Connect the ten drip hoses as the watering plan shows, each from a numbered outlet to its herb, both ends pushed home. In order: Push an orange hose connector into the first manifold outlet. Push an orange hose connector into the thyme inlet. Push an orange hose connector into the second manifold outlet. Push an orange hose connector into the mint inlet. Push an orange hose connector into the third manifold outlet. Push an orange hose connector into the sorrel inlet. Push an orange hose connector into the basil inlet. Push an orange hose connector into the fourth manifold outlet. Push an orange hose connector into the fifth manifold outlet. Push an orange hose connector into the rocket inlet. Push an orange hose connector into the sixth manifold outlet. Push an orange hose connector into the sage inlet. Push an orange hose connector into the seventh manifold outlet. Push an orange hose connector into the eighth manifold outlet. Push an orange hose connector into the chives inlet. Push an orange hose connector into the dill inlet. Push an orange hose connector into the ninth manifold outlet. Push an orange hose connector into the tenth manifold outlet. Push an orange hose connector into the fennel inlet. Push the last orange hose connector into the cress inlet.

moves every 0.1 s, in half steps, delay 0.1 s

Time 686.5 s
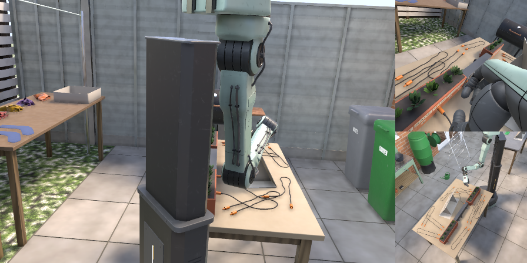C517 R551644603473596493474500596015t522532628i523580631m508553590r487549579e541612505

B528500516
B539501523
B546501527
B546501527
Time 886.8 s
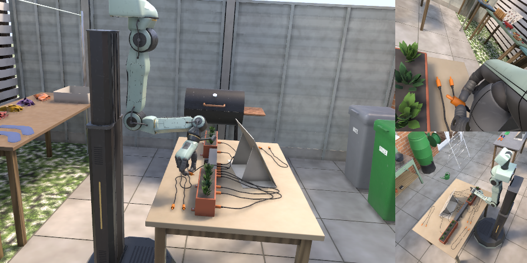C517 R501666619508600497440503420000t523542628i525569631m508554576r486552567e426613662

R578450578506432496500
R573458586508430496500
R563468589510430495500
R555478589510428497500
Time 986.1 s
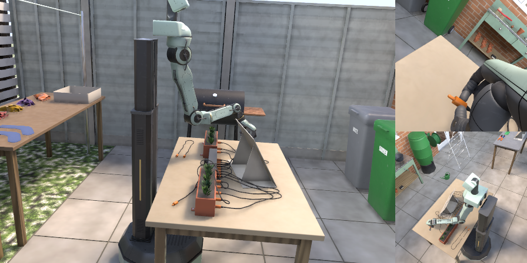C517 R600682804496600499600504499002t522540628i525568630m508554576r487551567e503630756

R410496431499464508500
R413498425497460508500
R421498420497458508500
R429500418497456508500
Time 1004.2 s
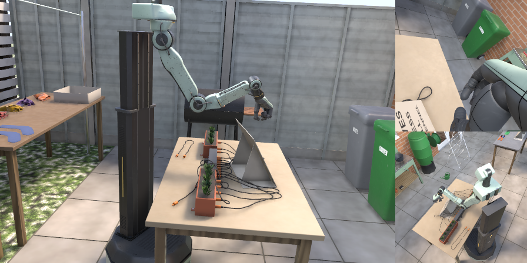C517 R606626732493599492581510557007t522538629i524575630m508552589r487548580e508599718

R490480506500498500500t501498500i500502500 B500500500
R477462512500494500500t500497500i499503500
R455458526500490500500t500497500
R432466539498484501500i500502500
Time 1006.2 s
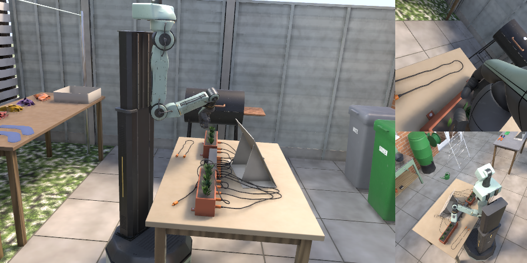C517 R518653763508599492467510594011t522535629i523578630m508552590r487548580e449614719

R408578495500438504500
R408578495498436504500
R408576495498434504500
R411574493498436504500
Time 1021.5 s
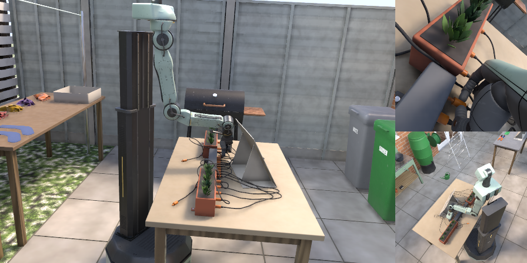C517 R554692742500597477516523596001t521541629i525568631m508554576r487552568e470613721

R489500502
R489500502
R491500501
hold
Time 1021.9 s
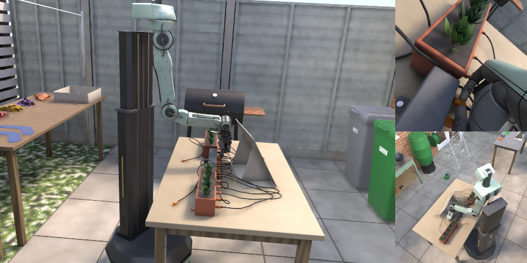C517 R552692742500597478519522596001t521542629i525569631m508554576r487552568e467614721

hold
hold
hold
hold
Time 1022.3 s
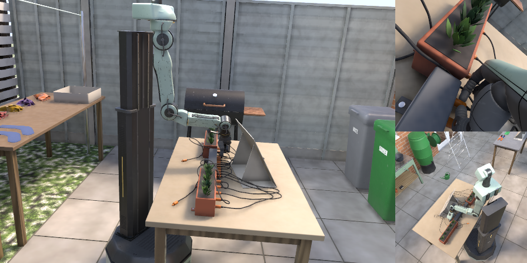C517 R552692742500597478519522596000t521542628i525569631m508554576r487552568e467614721

hold
hold
hold
hold
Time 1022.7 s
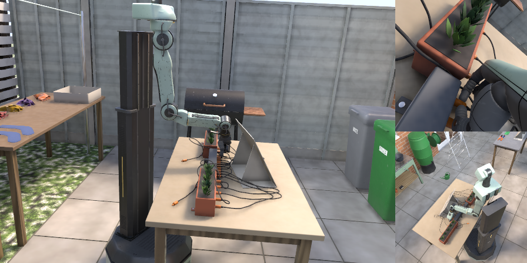C517 R552692742500597478519522596000t521542628i525569631m508554576r487552568e467614721

hold
hold
R496500500499504498500
R493500500499508498500t503515493i503485491m500500501r500499501
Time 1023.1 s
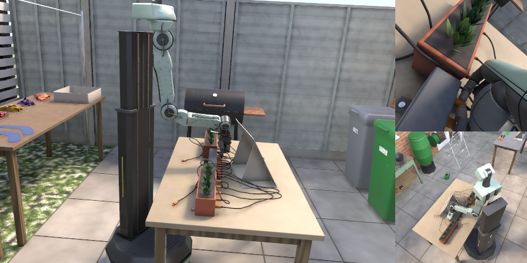C517 R552692742500597478519522596000t521542628i525569632m508554576r487552568e467614721

R490500499499510498500t504523487i504478485
R487500498499510498500t504523486i501477484
R482500497499508498500t505523486i496479486r500501499
R485500498501508497500i502477484m500500499
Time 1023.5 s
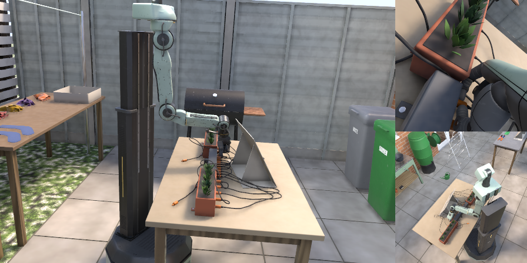C517 R551692742500597477526523594000t518543628i528568631m508554576r487551568e463614721

R483504499502508499500t508523486
R484504501499508498500i504476483
R482504502
R479504501500502500500
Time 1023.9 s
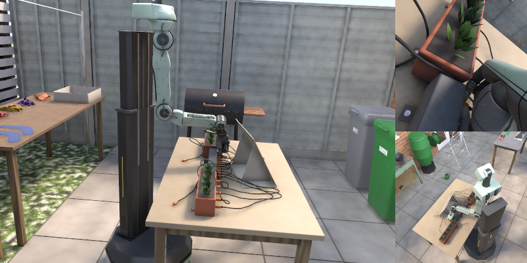C517 R549691742500597477532522592000t516544628i525569632m508554576r487552567e459614721

R478504499
R477504500
hold
hold
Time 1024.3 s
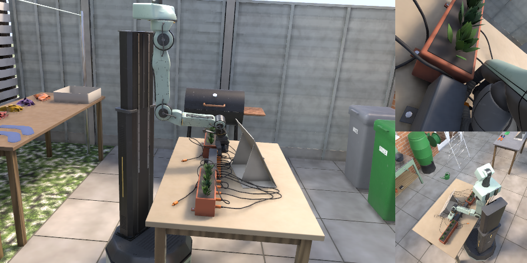C517 R548691742501597477533521592000t516544628i525569632m508554576r487552567e458614721

hold
hold
R498504501t510520488i504478485m500500501r500499501
R508506502t508510495i502489492m500499506r500498505
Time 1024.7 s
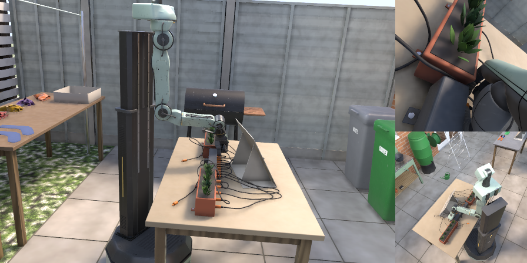C517 R547692742500597477533522592000t516544628i525569632m508554576r487552567e457614721

R508504502t506498499i500502497m500501509r500499506
Rt505495501i499507499m500499511r500497509
R506502501t505494501i497508500m500499509r500498508
R503498501t504495502
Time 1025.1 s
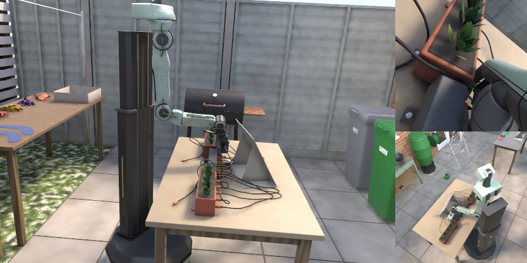C517 R548692742500597477532522592002t520541628i525571630m508554584r487550574e459614721

R499486503i499502500
R500474504t502498501i500499500
R505460509i500499500
R508448509
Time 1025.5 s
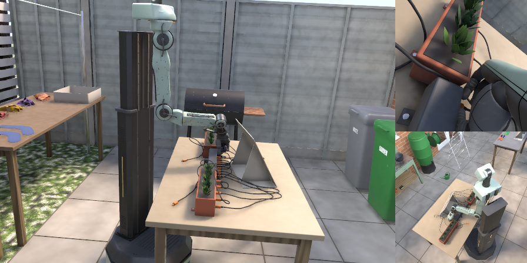C517 R549689743500597477532522592009t523537629i523576630m508552590r487548579e459614721

R506436499500496500500
R505428481503490501500t499501499
R501426452507482500500t498502499
R491432428510474501500
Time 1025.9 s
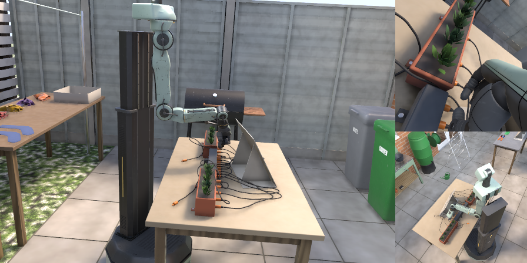C517 R550675742501598478529521593009t524536629i524575631m508552590r487548579e460614721

R461466425512462504500
R430504435513452506500
R408532465511452507500
R401548495507456507500
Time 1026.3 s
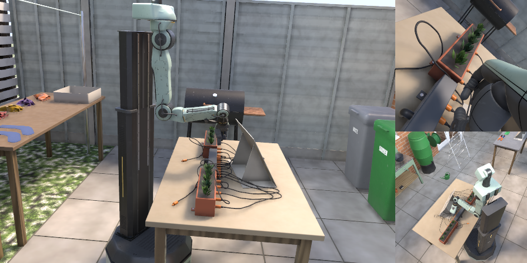C517 R542668728505599489502511599008t522537629i524575631m508552590r487548579e459614720

R401556519504458510500
R402556532502460511500
R407552543502458511500
R415548552503458512500
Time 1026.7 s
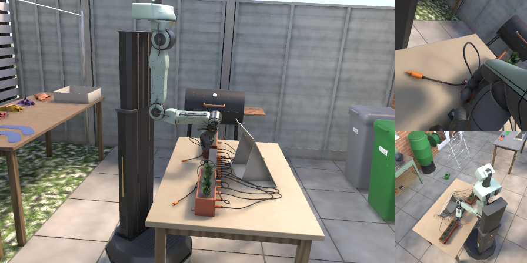C517 R520679731502600494470506595008t522537629i524575631m508552590r487548579e449614722

R434536552500460512500
R451524546500462512500
R475514532501470509500
R494508518501478506500
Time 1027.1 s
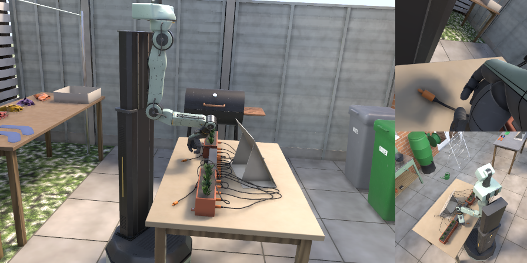C517 R505687742496600494441503581008t522537629i524575631m508552590r487548579e445614720

hold
R501500502r500500501
R500500500503500501500
hold
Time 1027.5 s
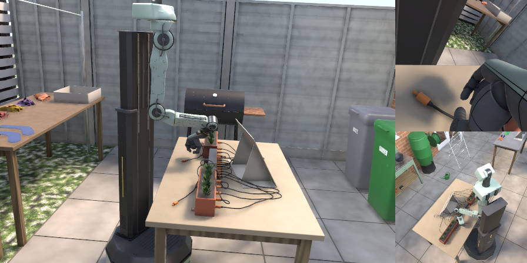C517 R504688744494600494434501575008t522537628i524575631m508552590r487548580e448614720

hold
R489502486497498502500t500497500i500502500
R478502471496496505500i500503500
R472502466494496506500
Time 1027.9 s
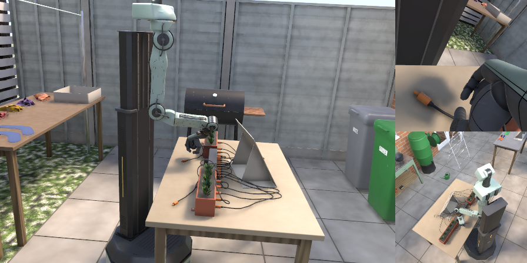C517 R503688743493600494433500574008t522537628i524576631m508552590r487548580e447614720

R474502469493494504500
R484504482497496502500
hold
hold
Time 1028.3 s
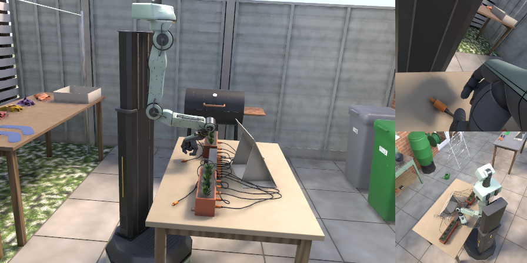C517 R498689737490599491431500572012t522535628i524578631m508552590r487548580e445614720

hold
R492510491498498501500
R484522482498494501500
R482528478500494500500
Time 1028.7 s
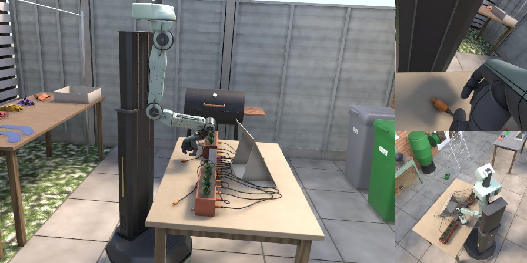C517 R497690736490599490430500572012t522535628i524578631m508552590r487548580e444614720

R485528479500494500500
R490526487
R494524494
R499520498
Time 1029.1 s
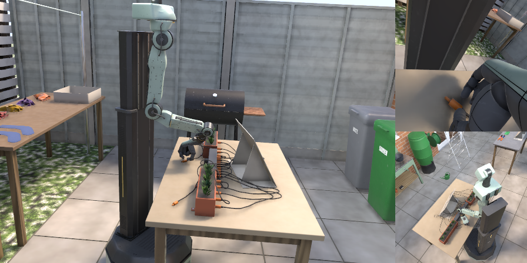C517 R494696732490599490427500569012t522535628i524578631m508552590r487548580e444614720

R500514500
R500506500
hold
hold
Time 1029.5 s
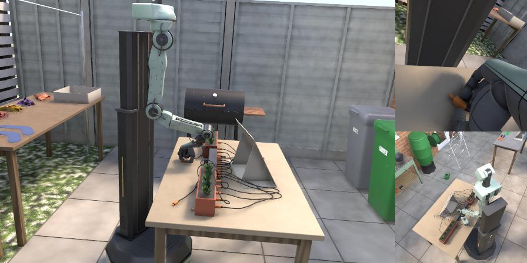C517 R493699731490599489427500569012t522535628i524578631m508552590r487548580e444614721

Rt500503500i500496500
Rt500505500i500495500
Ri500495500
Ri501495500
Ri501495500
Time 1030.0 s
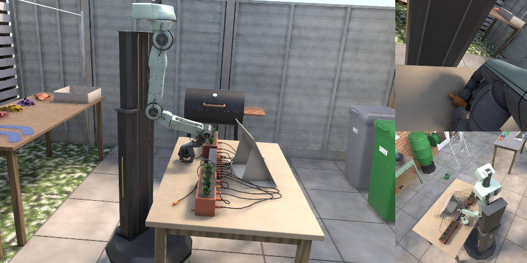C517 R493699731490599489427500569005t522539628i524574631m508552590r487548580e444614721

Ri501495500
Rt500499499i500499499r500500499
Rt501503498i500497497m500500497r500500497
Rt501507497i501494496m500499496r500500496
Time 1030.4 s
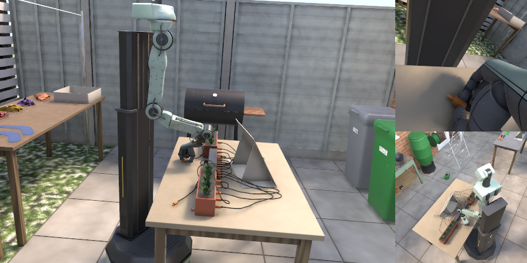C517 R493699732490599489427500569004t522538628i524570631m508552590r487548580e444614721

Rt501507497
R500498500t501508497i501493497m500500496r500500496
R500494500i501493498m500500496
R500488500m500500496r500500497
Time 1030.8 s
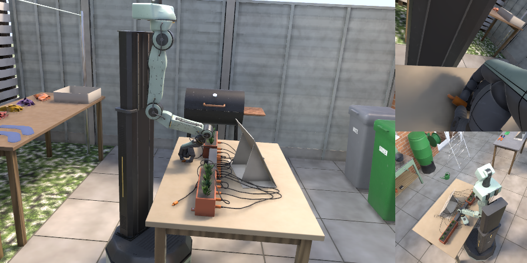C517 R493699731490599489427500569001t522540628i525569629m508552585r487548575e444614721

R500482500t501508497i501493497m500500496r500501497
R500476500t501509497i501492497m500500496r500501497
R500470500
R498468501m500500497r500501497
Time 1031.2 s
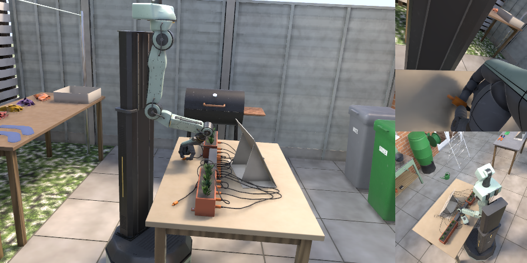C517 R494694732490599490427500569001t522541628i524569630m508552579r487549571e443614721

R498474501
R500482500t502509496m500501498r500501497
hold
Rm500502499r500502499
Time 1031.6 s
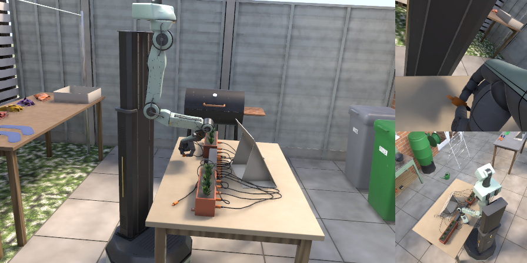C517 R493689732490599489427500569001t521541628i524569631m508553577r487550568e441613721

hold
hold
hold
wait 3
R521490499503512498500
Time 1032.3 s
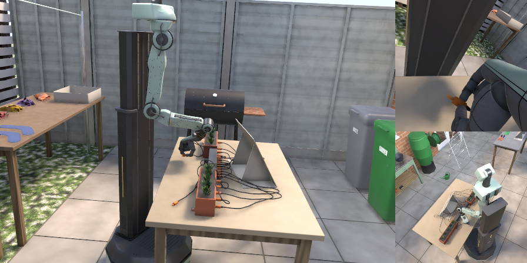C517 R493689732490599489427500569002t522541628i524569631m508554576r487552568e442613720

R543478497507524493500
R563470496510534489500
R580464496512542488500
R594460492509552488500
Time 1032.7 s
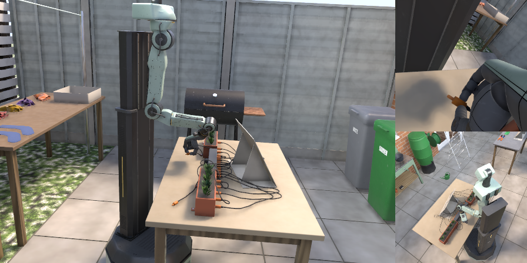C517 R502685731493600495439500580002t522541628i524569631m508554576r487552568e444614722

R600458488507562489500
R601458485504564491500
R599462486500566493500
R600470495496566493500
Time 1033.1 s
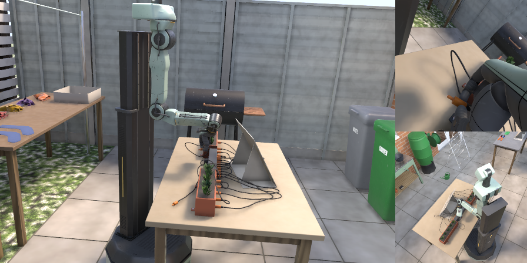C517 R524676729501600502480498598001t521541628i524569631m508554576r487552568e452614721

R598478510490562492500
R589494534484552489500t503508497i502492495
R578508555479544489500
R563512572482538490500
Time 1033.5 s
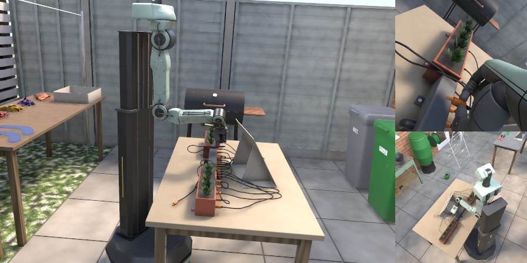C517 R545672731505600493526505597001t522541628i524569631m508554576r487552568e456614720

R548514586487534494500
R535514596493534497500
R524514605500538500500
R517514612506530501500
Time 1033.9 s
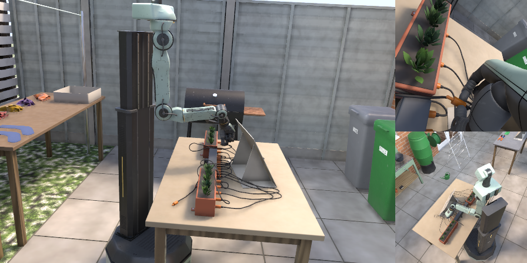C517 R557674748503598481552515584001t522541628i525568630m508554576r487552568e459614721

R513514616508508505500
R510514611505482509500
R509514598502456511500
R506520583500442512500
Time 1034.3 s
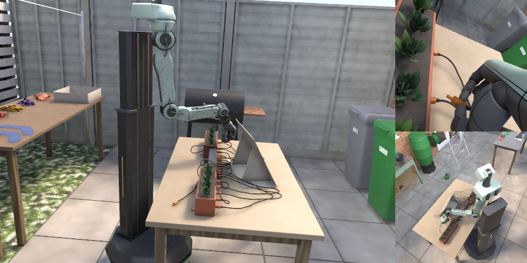C517 R561677772497599484557515581001t523541628i525568630m508554576r487552568e468613725

R502530569501440513500
R497538556504448514500
R493546537508462514500
R490550522510478513500
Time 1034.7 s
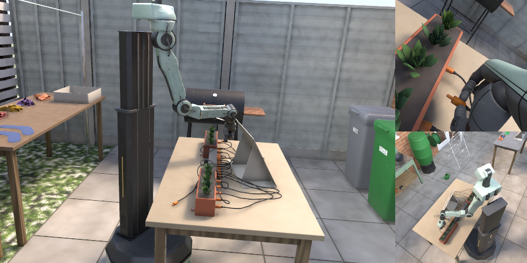C517 R562683788494598482518519596001t523541628i525568630m508554576r487552568e487609734

R490542511508488509500
R491526505506494506500
R497512502
hold
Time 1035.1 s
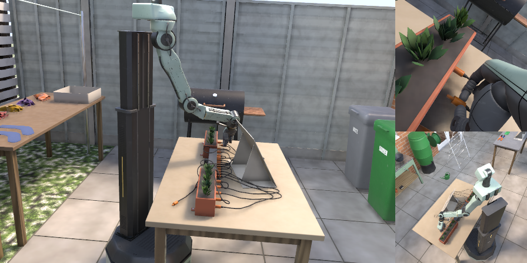C517 R560692791488598486506514599001t523541628i525568630m508554576r487552568e494605737

hold
R497500499
hold
hold
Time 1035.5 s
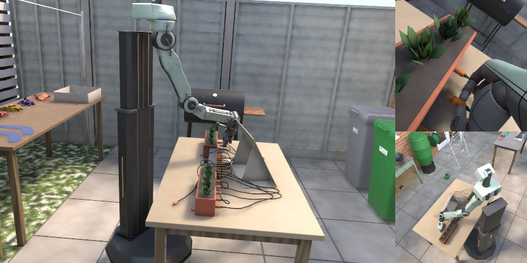C517 R560692791488598487506514599001t523541628i525568630m508554576r487552568e495605737

hold
hold
hold
hold
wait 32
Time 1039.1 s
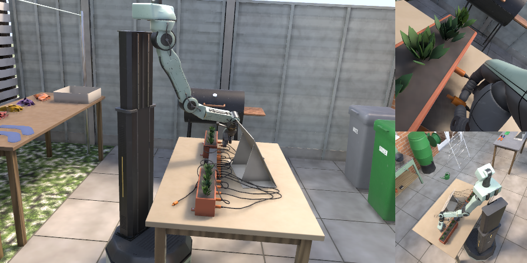C517 R560692791488598487506514599001t523541628i525568630m508554576r487552568e494605737

hold
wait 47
Rt503508497i501492496
hold
hold
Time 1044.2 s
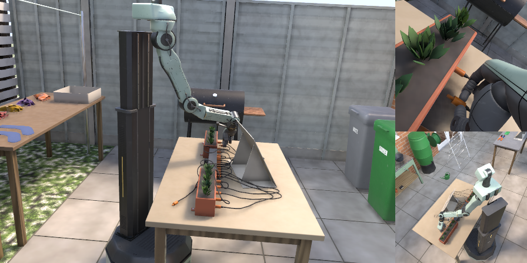C517 R560692791488598487506514599002t523541628i525568630m508554576r487552568e494605737

R493502500
R487504501500502500500
R484502501
R487500501
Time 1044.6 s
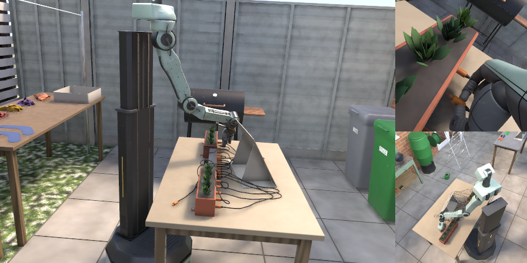C517 R558693791488598487506514599002t524541628i525568631m508554576r487552568e493606736

R488500500
R491498501
R493498500
R493498500
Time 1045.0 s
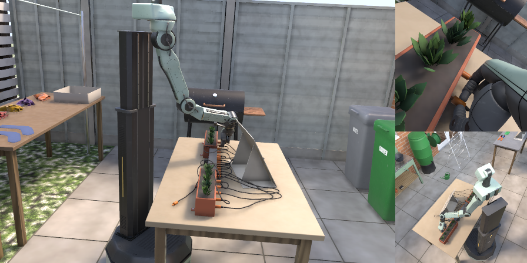C517 R556692792489598487507514599002t524541628i525568631m508554576r487552568e490607736

hold
hold
hold
R498502501499496503500
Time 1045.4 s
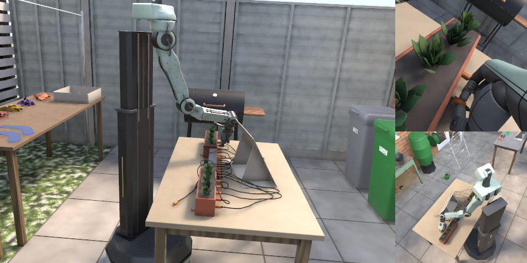C517 R556692791489598487507514599002t524541628i525569631m508554576r487552568e490607735

R504502500500490504500
R509500499501488506500
R512500500499490506500t500508497
R509500499499494503500
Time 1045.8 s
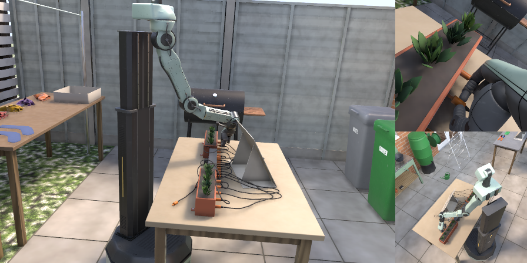C517 R557692792486598486500514599002t525541628i525568631m508554576r487552568e495605737

hold
hold
hold
hold
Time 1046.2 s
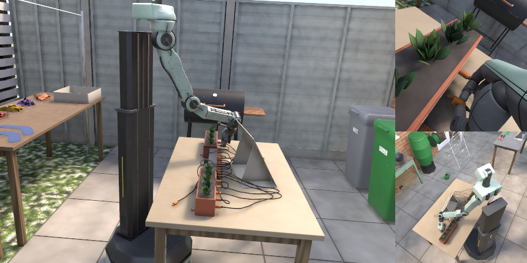C517 R558692791486598486498514599002t524541628i525568631m508554576r487552568e497604738

hold
hold
hold
hold
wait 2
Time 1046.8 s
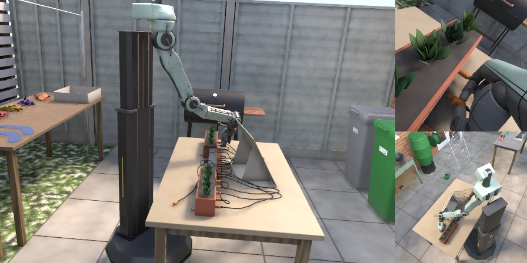C517 R558692791486598486498514599002t524541628i525568631m508554576r487552568e497604738

hold
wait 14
R497500499501504497500
R494502499500506493500
R490502499
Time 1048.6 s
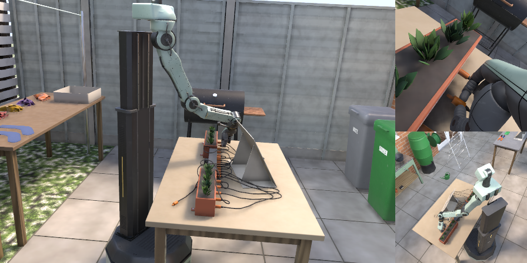C517 R558692791486598486499514599002t523541628i525568631m508554576r487552568e496604738

R488500500499502498500
R489500502
R491500501500500500500
R493498500
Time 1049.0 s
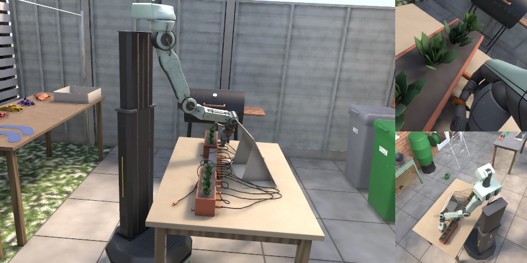C517 R556693791488598486502514599002t523541628i525569631m508554576r487552568e492606736

R493498500
hold
hold
Ri502491495
